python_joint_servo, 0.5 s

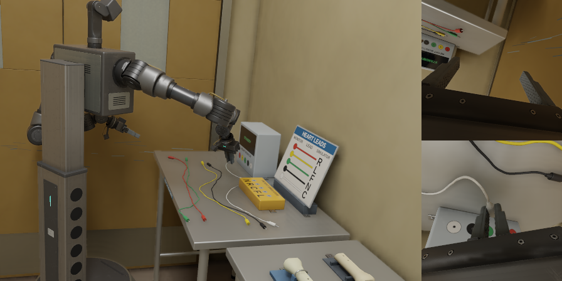R joints 49 66 -65 100 -54 -27 107, 531 -460 64, 42 2 -91, -4 100 0, 11. L joints -24 7 -27 136 1 -50 -1, 370 69 109, 76 -44 -48, 45 89 -9, 110. Torso joints 845. Base. Camera -1125 -1531 688, 78 57 -26, 60 -79 9
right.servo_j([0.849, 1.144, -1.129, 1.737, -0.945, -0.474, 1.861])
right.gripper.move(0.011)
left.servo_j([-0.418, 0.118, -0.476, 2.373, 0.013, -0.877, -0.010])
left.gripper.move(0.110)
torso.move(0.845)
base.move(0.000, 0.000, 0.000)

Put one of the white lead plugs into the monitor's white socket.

right.servo_j([0.834, 1.130, -1.103, 1.750, -1.053, -0.640, 2.259])
right.gripper.move(0.000)
